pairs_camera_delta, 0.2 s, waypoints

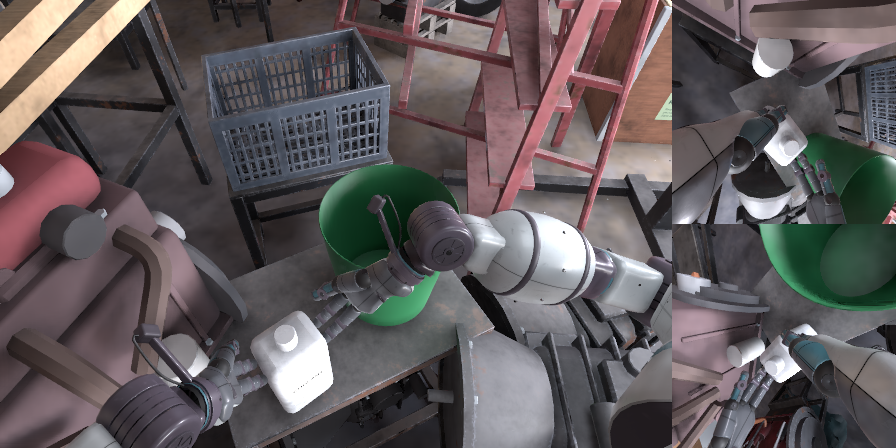R -34 175 698, -74 60 -29, -9 34 94, 36, tips 72 128 92, 38 178 119, 6 190 124. L -82 192 690, 77 -33 55, 32 -53 -78, 35, tips 72 -128 92, 38 -177 120, 6 -190 126. Camera 946, -6 -62 -78

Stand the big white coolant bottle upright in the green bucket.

R: position x=-4 y=+3 z=-2 rotation rx=-1.2 ry=-1.4 rz=+0.6 grip=-1 thumb thumb_x=+1 thumb_y=+0 thumb_z=+0 index index_x=+0 index_y=+1 index_z=-2 middle middle_x=+0 middle_y=-1 middle_z=+1 | L: position x=+3 y=-2 z=+2 rotation rx=+1.1 ry=+1.1 rz=-0.6 grip=-1 thumb thumb_x=+0 thumb_y=+0 thumb_z=+0 index index_x=+0 index_y=+0 index_z=+0 middle middle_x=+0 middle_y=+0 middle_z=+0
